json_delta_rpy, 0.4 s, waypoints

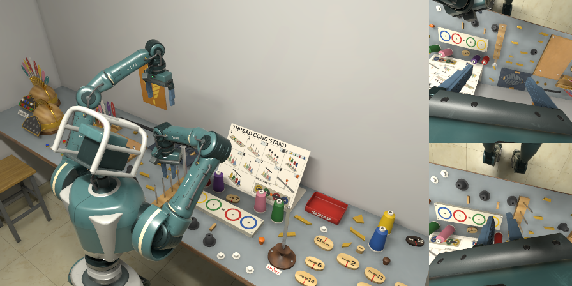R 328 7 276, 0 -1 -100, -42 91 -1, 25. L 460 140 527, 0 0 -100, 0 100 0, 110. Base. Camera -440 -798 1204, 65 49 -58, 59 -81 -2

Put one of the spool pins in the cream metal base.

{"right": {"position": {"x": 15.8, "y": 119.7, "z": -103.8}, "rotation": {"roll": 0.3, "pitch": -0.6, "yaw": 12.9}}, "left": {"position": {"x": -0.2, "y": -0.1, "z": 0.0}}}
